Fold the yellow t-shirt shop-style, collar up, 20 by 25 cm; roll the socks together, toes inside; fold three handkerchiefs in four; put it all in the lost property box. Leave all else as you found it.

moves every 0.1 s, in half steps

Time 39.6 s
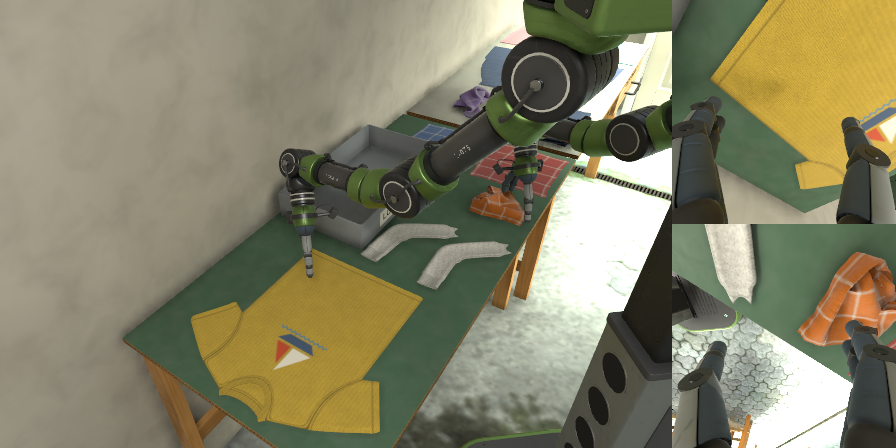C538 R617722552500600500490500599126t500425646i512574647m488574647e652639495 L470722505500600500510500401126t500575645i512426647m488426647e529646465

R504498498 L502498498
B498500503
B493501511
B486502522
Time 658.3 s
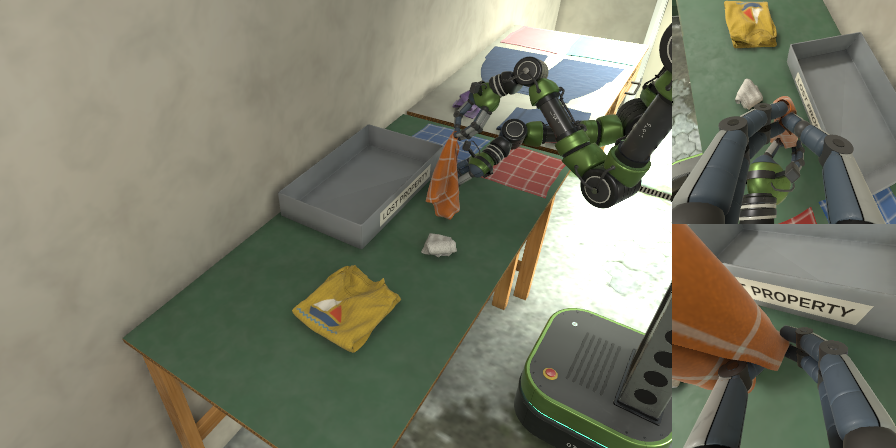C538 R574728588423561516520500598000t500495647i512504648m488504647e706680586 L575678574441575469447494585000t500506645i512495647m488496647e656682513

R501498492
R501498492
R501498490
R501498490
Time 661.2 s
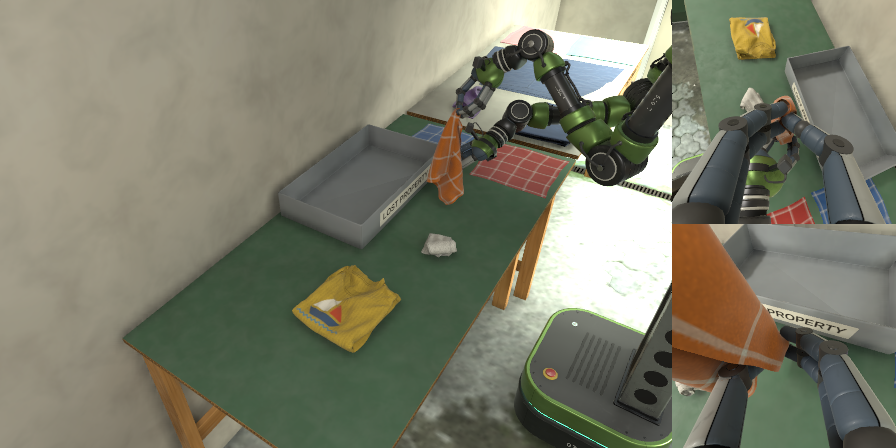C538 R573710584423561516520500598000t500495647i512504648m488504647e705664585 L575660574441575468447494585000t500506645i512495647m488496647e655665514

R502444498e498444500 L504442499e500444500
R502448500e496444501 L504448499e502444498
R502460500e494446501 L504460498e503448496
R502476500
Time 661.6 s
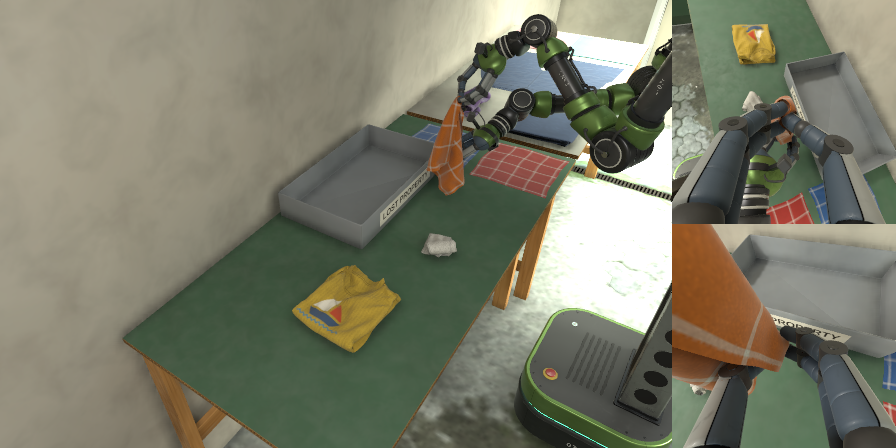C538 R573701584423561516520500598000t500495647i512504648m488504647e705655585 L575651574441575469447494585000t500506645i512495647m488496647e655657514

L502490498
hold
hold
hold
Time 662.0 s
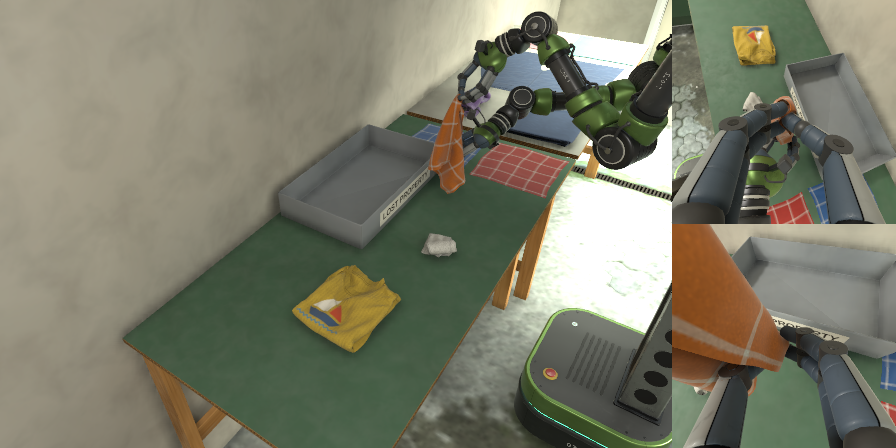C538 R573701584423561516520500598000t500495647i512504648m488504647e705653585 L575650573441575469447494585000t500506645i512495647m488496647e656655513

hold
hold
hold
hold
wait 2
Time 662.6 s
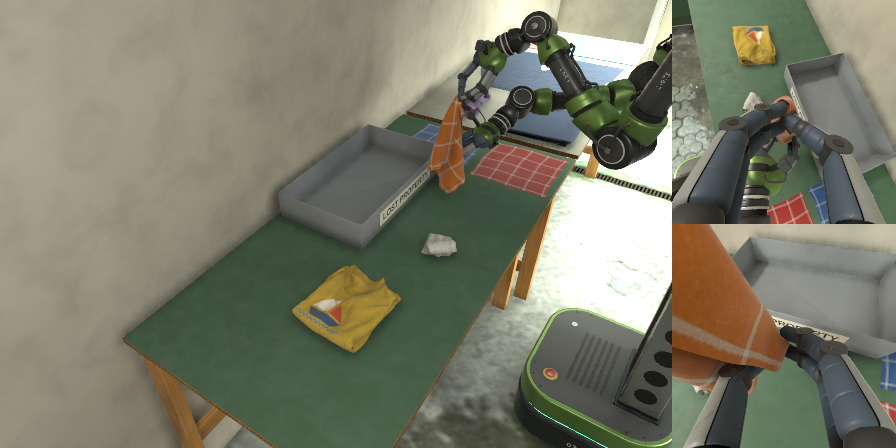C538 R573700584423561516520500598000t500495647i512504648m488504647e705653585 L575650573441575469447494585000t500506645i512495647m488496647e656655513

hold
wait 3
R518498500503498496500 L511506491500508498500
R534498500505498491500 L520514481500518498500
R550498500506496487500 L529520472499524496500
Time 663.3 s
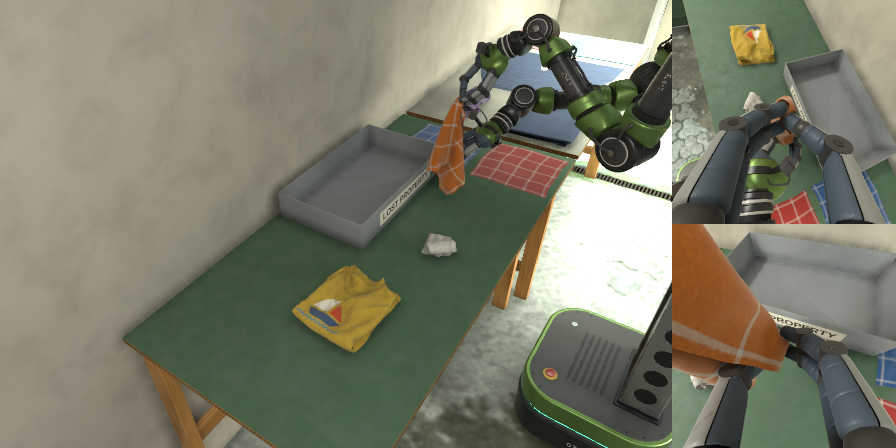C538 R576700584424563516519498598000t500495647i512504648m488504647e707653585 L577652572440575472452495587000t500506645i512495647m488496647e657655511

R557498501508496487500 L532520468499528496500
R559496504508496487500 L532520468501528494500
R562496508508496487500 L532522468499528494500
R562492510508496487500 L530522470499528494500
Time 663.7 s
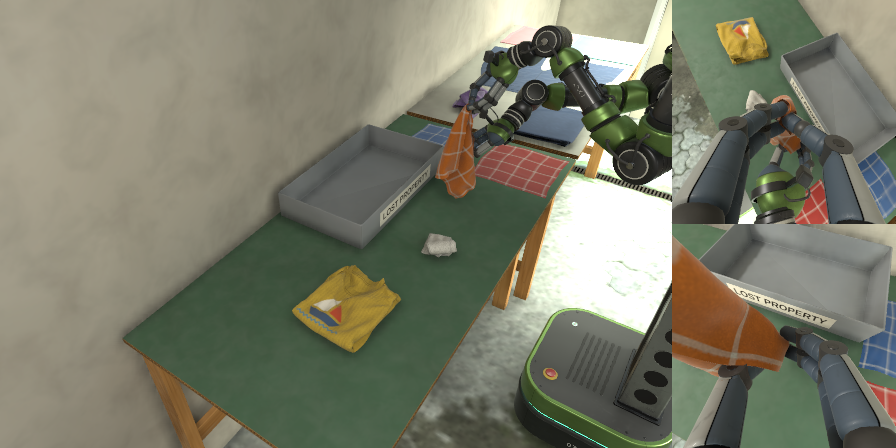C538 R585700585429568517516492598000t500495647i512504648m488504647e713655585 L582655567439577481466496594000t500506645i512495647m488496647e663657501

R564490512508496487500 L530524470499528494500
R566488512508496487500 L530522470501530494500
R566484512508496487500 L530522470501528494500
R568480511508496487500 L530522470499528496500
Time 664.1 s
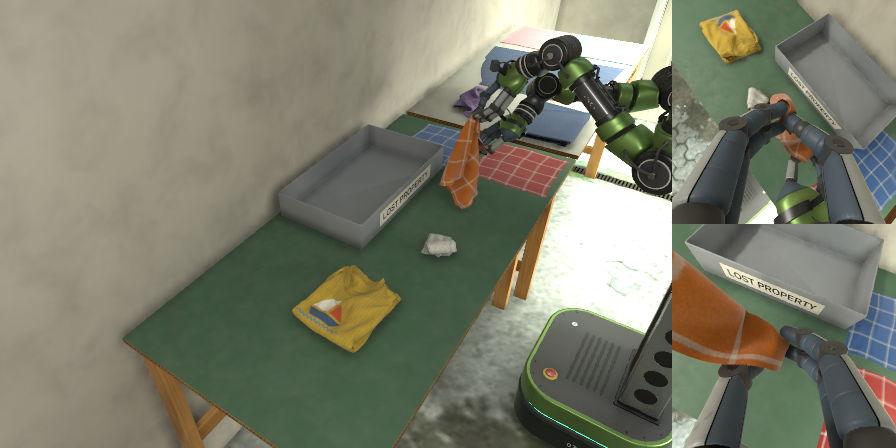C538 R596698587433572519513486598000t500495647i512504648m488504647e720656584 L586659563439579491481497598000t500506645i512495647m488496647e669657492

R566476512508496487500 L530522470499528496500
R566474510508496487500 L530524468499530494500
R566474508508496485500 L530524468499530494500
R565470506508496485500 L528524468499528494500
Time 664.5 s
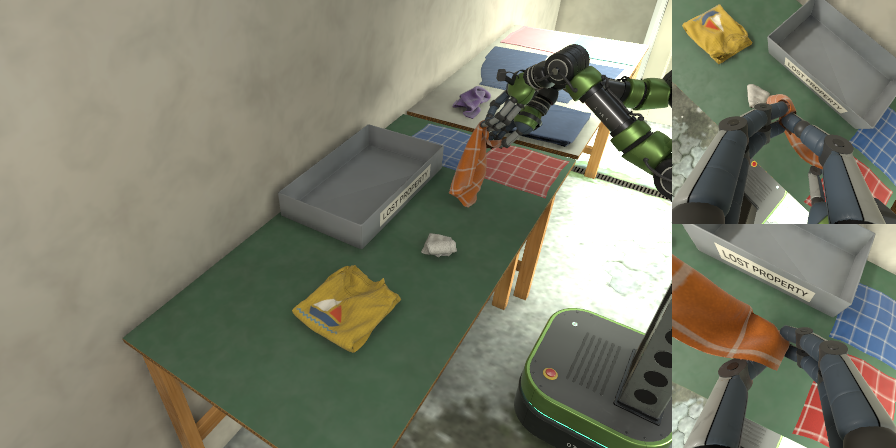C538 R607695588439576520509481598000t500495646i512504648m488504647e727657584 L591663558441581500498498600000t500506645i512495647m488496647e676656484

R563468504508496485500 L528522468499528494500
R561466502510496487500 L528522470499528494500
R560466498510496487500 L530522470499528494500
R560464496508496487500 L530524470499528494500
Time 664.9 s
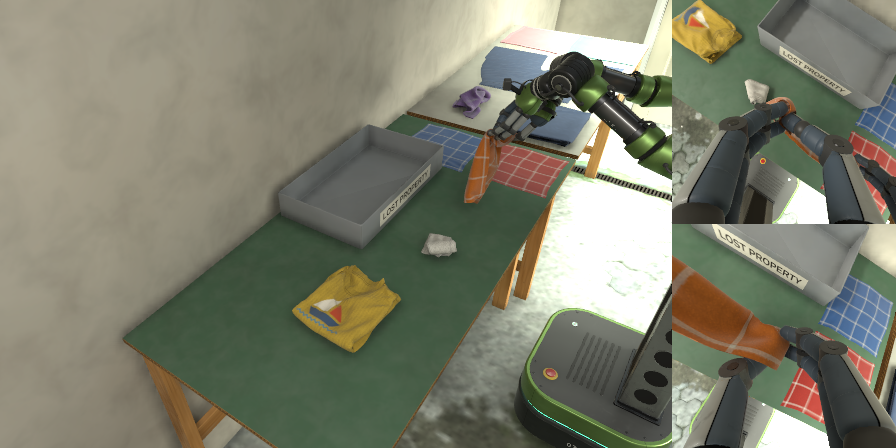C538 R616689589444580523505475597000t500495646i512504648m488504647e732657583 L595667553444583509513498599000t500506645i512495647m488496647e684654480

R558464493508496487500 L530522470501528494500
R555464491508496487500 L530522470501530494500
R553464487508496487500 L530522470499530494500
R553466485508496485500 L528522468499528496500
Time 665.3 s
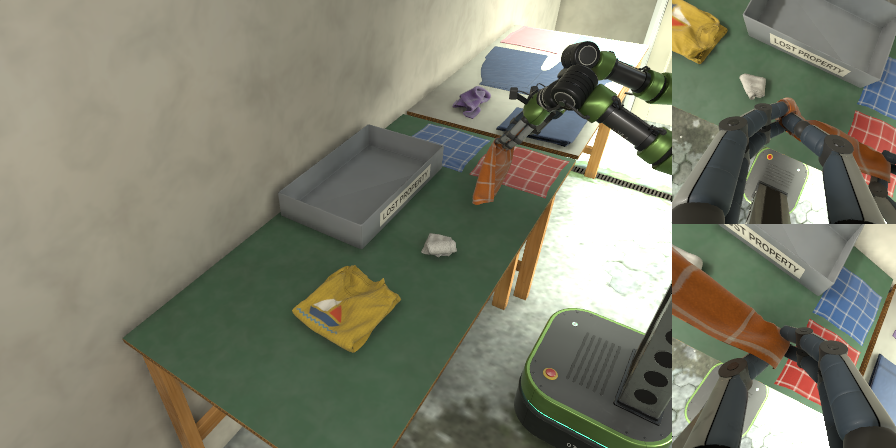C538 R625684587449582525501471596000t500495646i512504648m488504647e736657583 L600671548449584518529497596000t500506645i512495647m488496647e692653479

R551468485508496485500 L528522468499528494500
R548470482508496487500 L528524470499528494500
R546472482508496487500 L528522470499528494500
R544478480508496487500 L523518477499522496500
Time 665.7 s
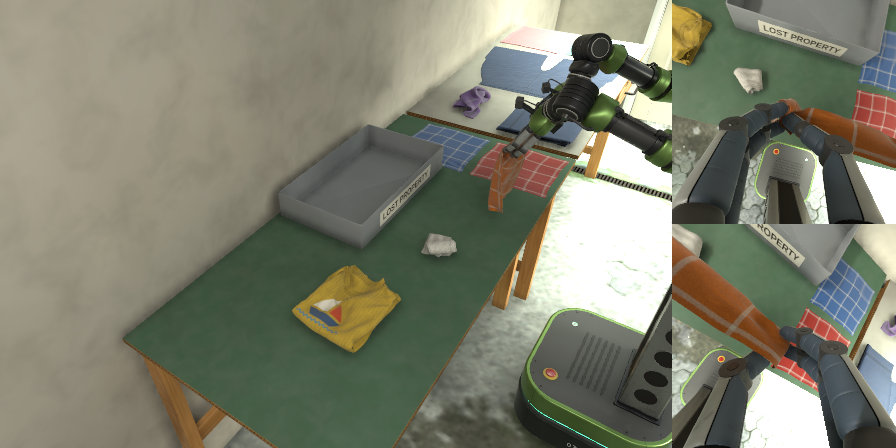C538 R633679584455585528496467594000t500495646i512504648m488504647e738657583 L604675544455586525544496590000t500506645i512495647m488496647e697651481

R540482481508496487500 L514510486500514498500
R528490484
R517494490503498494500
L502500498
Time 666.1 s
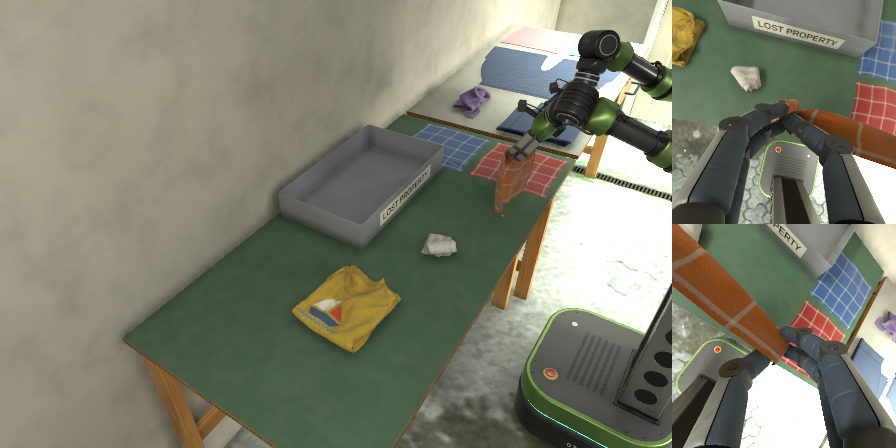C538 R637677582459586530493464593000t500495646i512504648m488504647e738657583 L605676543457586527548496588000t500506645i512495647m488496647e699651482

hold
hold
hold
hold
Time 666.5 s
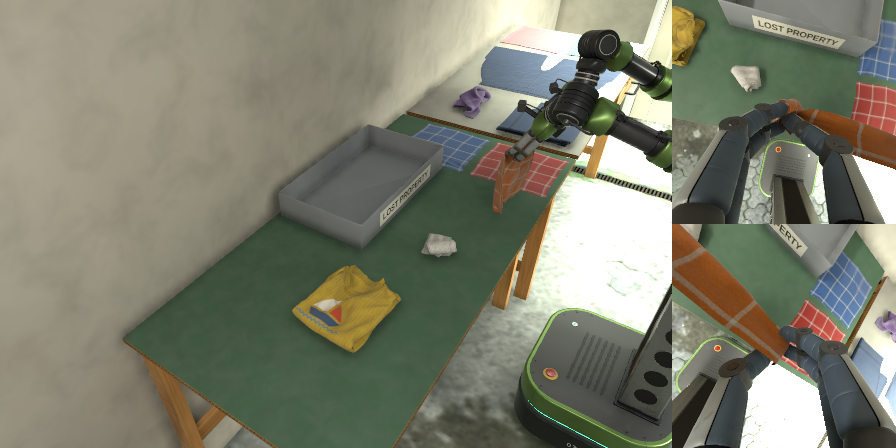C538 R637677582460586530493464593000t500495646i512504648m488504647e738657583 L605676542457586527548496588000t500506645i512495647m488496647e699651482

hold
hold
hold
hold
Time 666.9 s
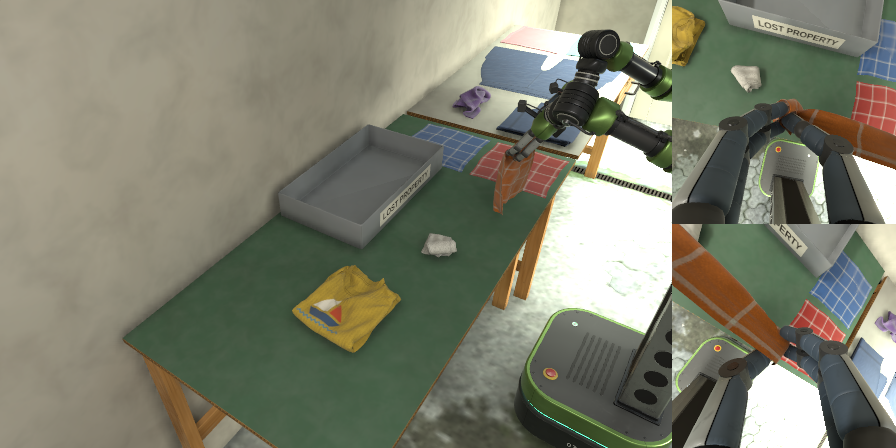C538 R637677582460586530493464593000t500495646i512504648m488504647e738657583 L605676542457586527547496588000t500506645i512495647m488496647e699651482

hold
hold
hold
hold
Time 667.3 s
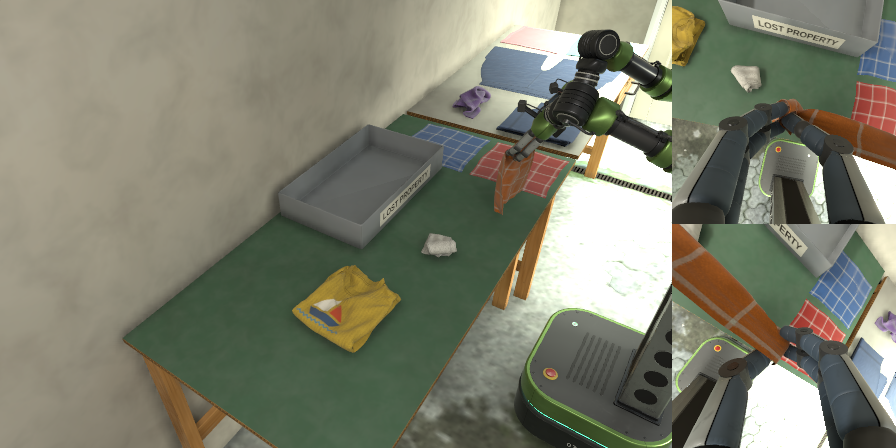C538 R637677582460586530493464593000t500495646i512504648m488504647e738657583 L605676542457586527547496588000t500506645i512495647m488496647e699651482

hold
hold
hold
hold
hold
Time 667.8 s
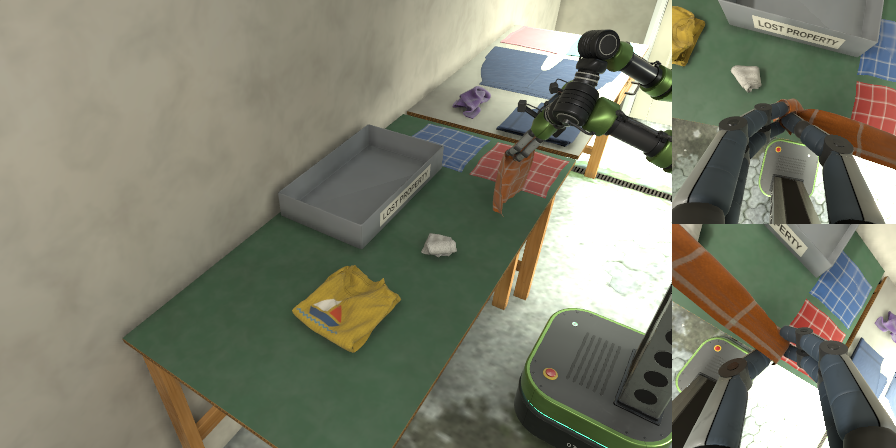C538 R637677582460586530493464593000t500495646i512504648m488504647e738657583 L605676542457586527547496588000t500506645i512495647m488496647e699651482

hold
hold
hold
R491512509498500498500 L498516502497508494500
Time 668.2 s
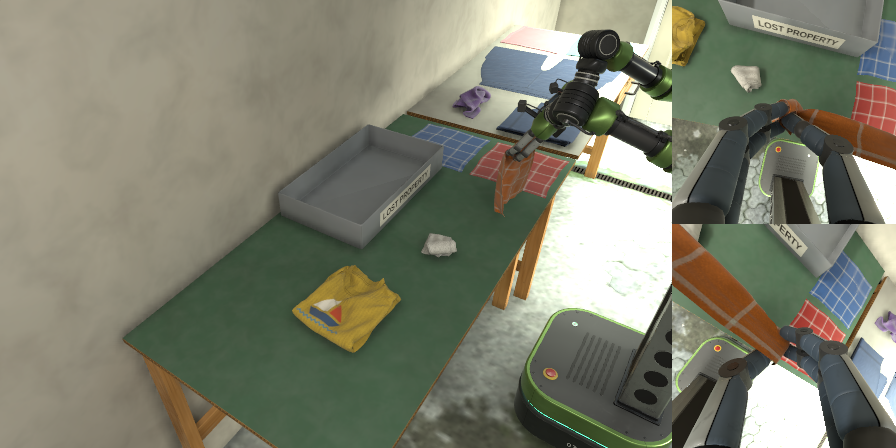C538 R637677582460586530493464593000t500495646i512504648m488504647e738657583 L605676542457586527548496588000t500506645i512495647m488496647e699651482

R484526516498500496500 L494534503494514489500
R480540517495500495500 L493550505492514483500
R486546514495500495500 L491552505490508483500
R487546510495500495500 L489550507490504485500
